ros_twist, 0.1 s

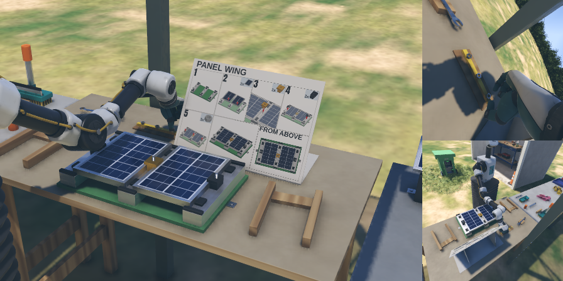R 646 -447 30, 4 -21 -98, 98 20 -1, 14, tips 17 27 106, 17 67 107, 6 44 75, -10 40 66, -21 39 60. Base. Camera -868 -856 811, 87 16 -47, 19 -98 2

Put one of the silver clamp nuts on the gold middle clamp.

twist: {linear: {x: 0.000, y: 0.000, z: 0.000}, angular: {x: 0.00, y: 0.00, z: 0.00}}
gripper: {position: 0.013}
thumb: {thumb_x: 0.000, thumb_y: 0.000, thumb_z: 0.000}
index: {index_x: 0.000, index_y: 0.000, index_z: 0.000}
middle: {middle_x: 0.000, middle_y: 0.000, middle_z: 0.000}
ring: {ring_x: 0.000, ring_y: 0.000, ring_z: 0.000}
little: {little_x: 0.000, little_y: 0.000, little_z: 0.000}
cmd_vel: {linear: {x: 0.000, y: 0.000}, angular: {z: 0.00}}
